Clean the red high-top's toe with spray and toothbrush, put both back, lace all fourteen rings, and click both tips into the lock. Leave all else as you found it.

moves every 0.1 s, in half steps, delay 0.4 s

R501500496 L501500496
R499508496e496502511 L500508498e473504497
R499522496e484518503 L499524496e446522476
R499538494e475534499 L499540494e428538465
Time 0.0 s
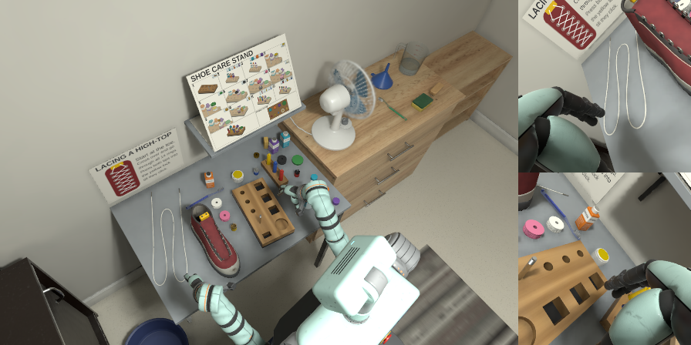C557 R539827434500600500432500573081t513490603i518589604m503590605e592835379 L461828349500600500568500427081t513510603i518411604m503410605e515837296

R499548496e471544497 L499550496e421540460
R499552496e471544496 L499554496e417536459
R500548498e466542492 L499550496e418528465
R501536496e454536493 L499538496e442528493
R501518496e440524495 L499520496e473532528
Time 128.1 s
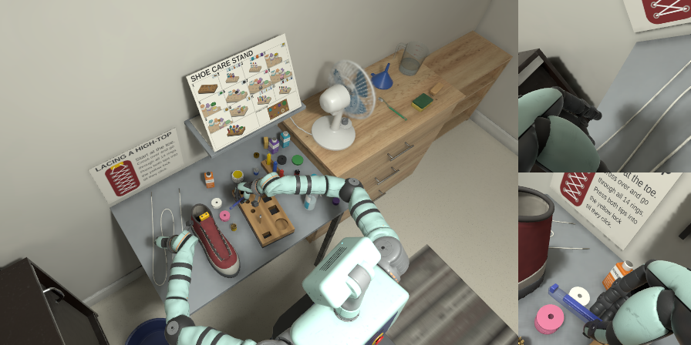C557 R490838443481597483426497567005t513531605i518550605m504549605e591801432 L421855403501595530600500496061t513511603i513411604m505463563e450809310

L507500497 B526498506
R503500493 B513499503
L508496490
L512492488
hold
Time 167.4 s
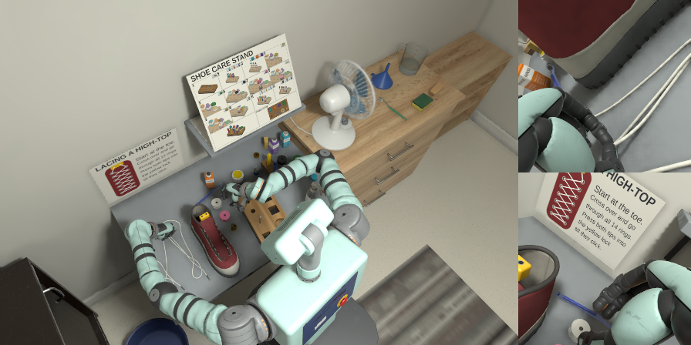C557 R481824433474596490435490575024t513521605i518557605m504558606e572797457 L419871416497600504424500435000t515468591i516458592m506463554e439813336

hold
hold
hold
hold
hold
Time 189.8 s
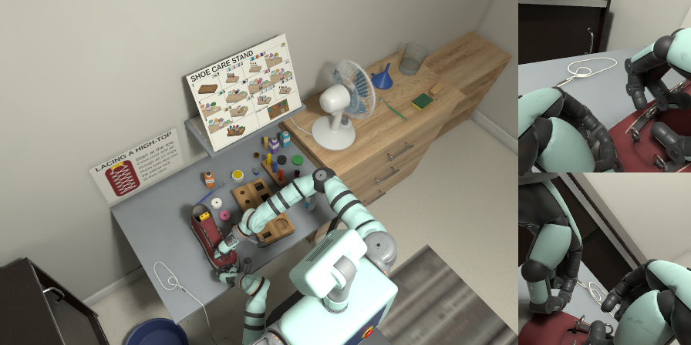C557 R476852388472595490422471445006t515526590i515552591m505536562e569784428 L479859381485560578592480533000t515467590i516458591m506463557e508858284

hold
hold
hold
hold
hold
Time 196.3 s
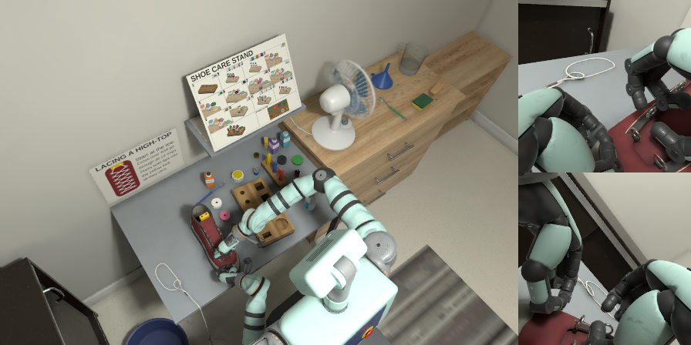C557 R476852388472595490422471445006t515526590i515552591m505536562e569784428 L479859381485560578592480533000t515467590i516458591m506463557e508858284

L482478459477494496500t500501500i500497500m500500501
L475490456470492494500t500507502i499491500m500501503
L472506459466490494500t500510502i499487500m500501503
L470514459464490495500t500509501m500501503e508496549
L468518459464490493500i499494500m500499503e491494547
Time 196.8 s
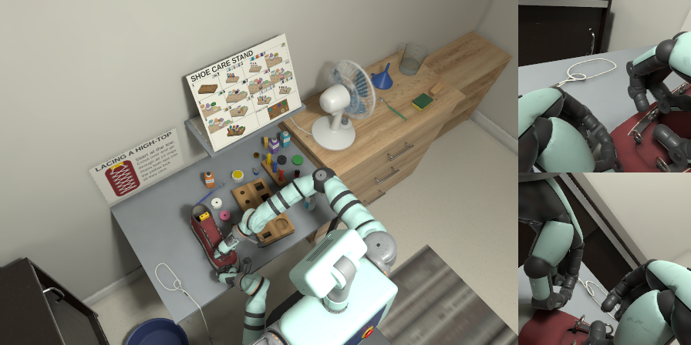C557 R476852388472595490422471445006t515526590i515552591m505536562e569784429 L478858379485563576592480534000t515467590i516458591m506463557e509858284

L468518459466490492500t500502499e478494545
L465516458466490494500t500501499e472494542
L459524457466490494500i500499500e468496537
L451534457468490494500
L440546453473492495500
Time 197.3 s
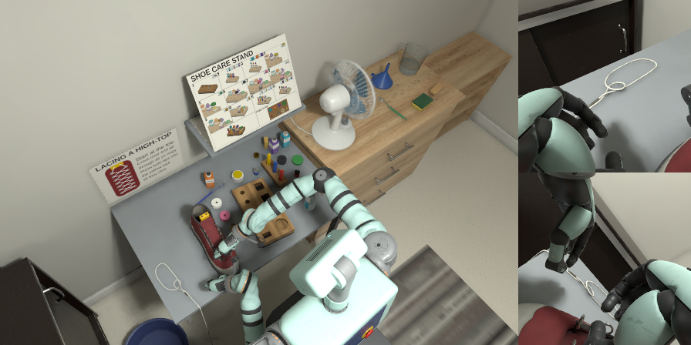C557 R476852388471595490422471445006t515526590i515552591m505536562e569784428 L470859367485584552588487547010t514477591i515445591m506464561e516858291

L438550455477494496500
L461540469485496499500
L489526488
L502518498
L504516499
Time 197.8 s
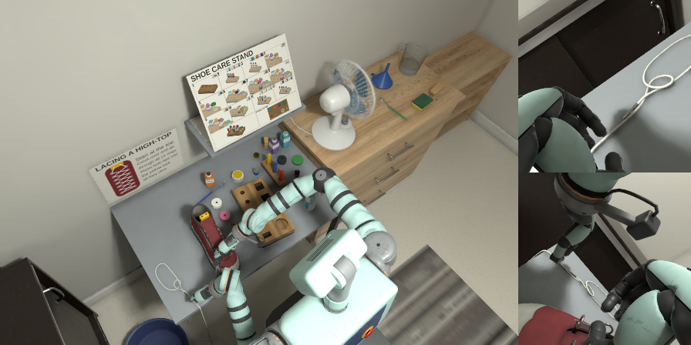C557 R476852388471595490422471445006t515526590i515552591m505536562e569784429 L457868355488596523583497556011t514477590i515444591m506463562e511858293

hold
L502506498
hold
hold
Lt499500501
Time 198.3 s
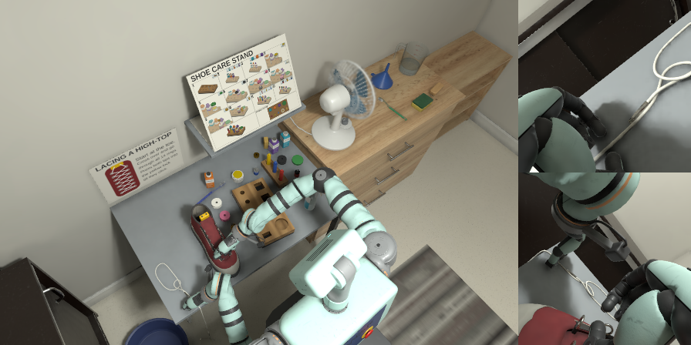C557 R476851388471595490422471445006t515526590i515552591m505536562e569784429 L451875351488598517582500558012t515477590i515444591m506463562e507858290

Lt500497501i500503501
L502504498t500496501i500504501
Li500504501
L502502498t500497500i501505500
Li501505500
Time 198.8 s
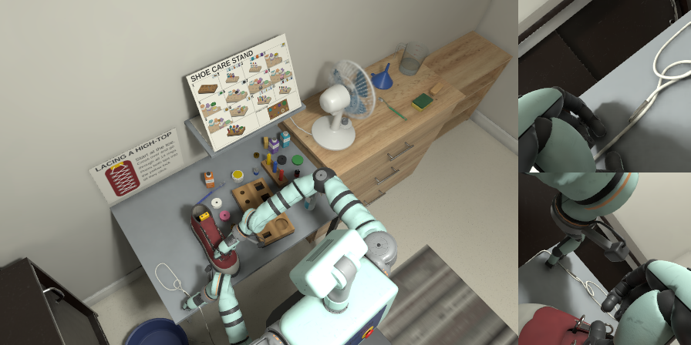C557 R476852388471595490422471445006t515526590i515552591m505536562e569784428 L451875351488598517582500558011t515477590i515444591m506463562e507858290

Lt500498500i501505500
L504502499t499498500i500505500
Lt499498500i500505500
Lt499497500i500505500
Lt500496501
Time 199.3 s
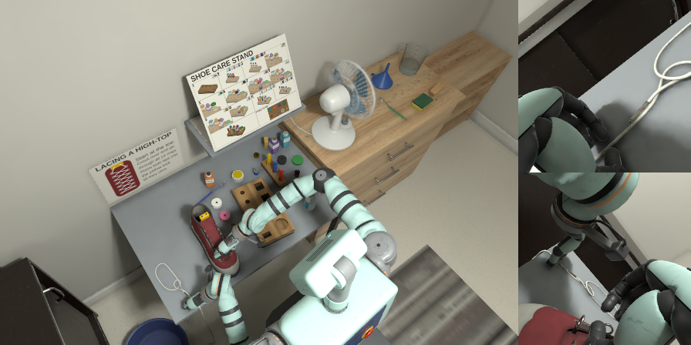C557 R476852388472595490422471445006t515526590i515552591m505536562e569784429 L451875351488598517581500558004t515473590i515450592m506463562e508858290

L502504498t500496500i500504499
Lt500496500i501505498
L502504498t500496500
L502502498t500499500i500502499
Lt501496498i501505497m500500498
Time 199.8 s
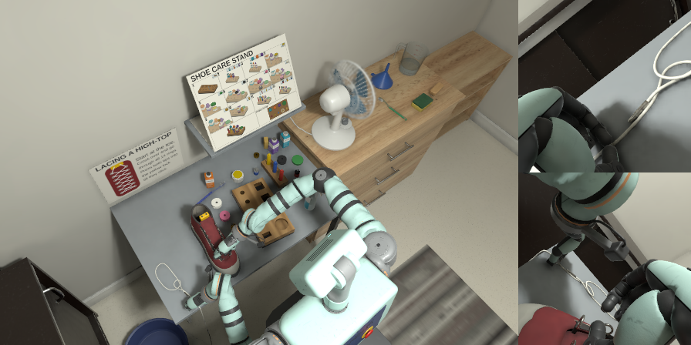C557 R476852388472595490422471445006t515526590i515552591m505536562e569784429 L452875351488598517582500558000t514470590i516457592m506463562e508858290

Lt501493496i502508495m500500497
L502504498t501492495i502508494
Lt501492496m500500497
hold
Lm500500497
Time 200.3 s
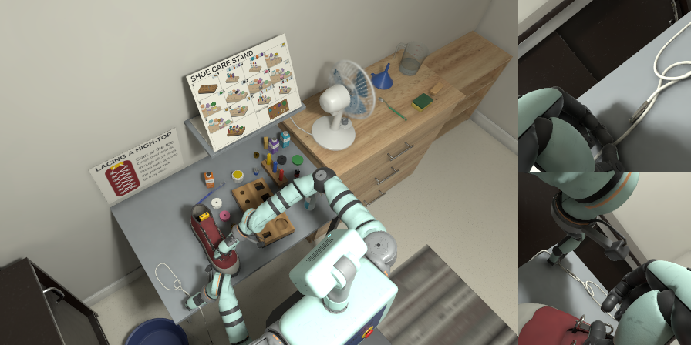C557 R476852388472595490422471445006t515526590i515552591m505536562e569784429 L452875351488598517582500558000t515469591i516457592m506463562e508858290

hold
Lm500500497
hold
Lm500500498
Lm500500498
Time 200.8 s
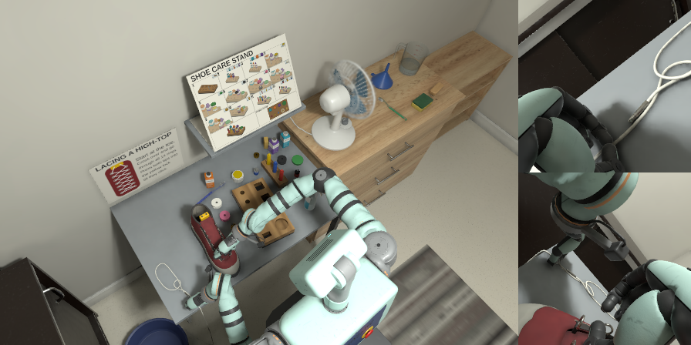C557 R476852388471595490422471445006t515526590i515552591m505536562e569784429 L452875351488598517582500558000t515469590i516458591m506463558e508858290

hold
Lm500499498
hold
hold
hold
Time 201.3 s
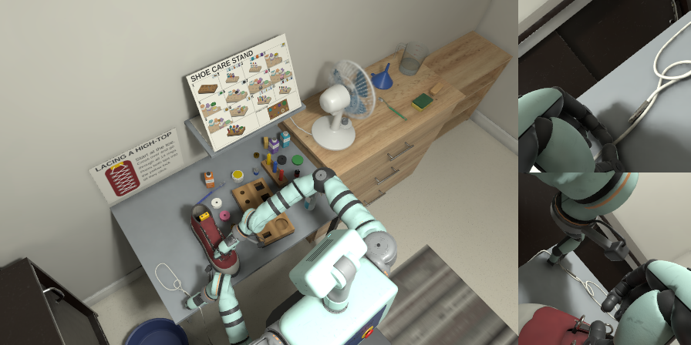C557 R476852388472595490422471445006t515526590i515552591m505536562e569784429 L452875351488598517582500558000t515469590i516458591m506463554e508858290

hold
hold
hold
hold
hold
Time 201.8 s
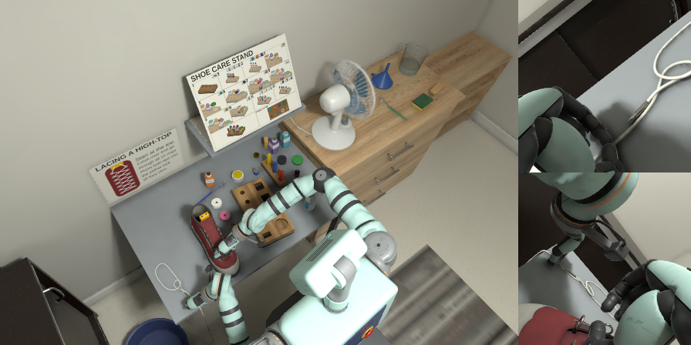C557 R476852388472595490422471445006t515526590i515552591m505536562e569784429 L452875351488598517582500558000t515469590i516458591m506462553e508858290

hold
hold
hold
hold
hold
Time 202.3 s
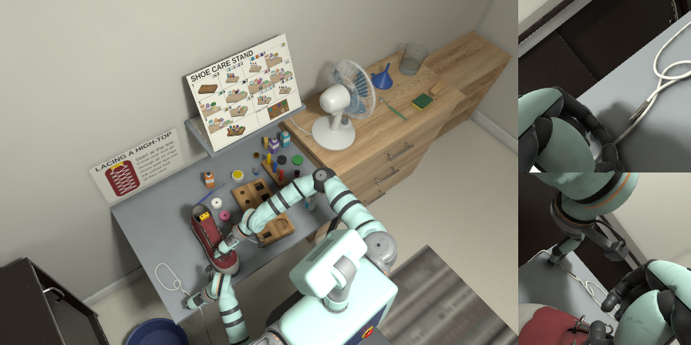C557 R476852388472595490422471445006t515526590i515552591m505536562e569784429 L452875351488598517582500558000t515469590i516458591m506462553e508858290

hold
hold
hold
hold
hold
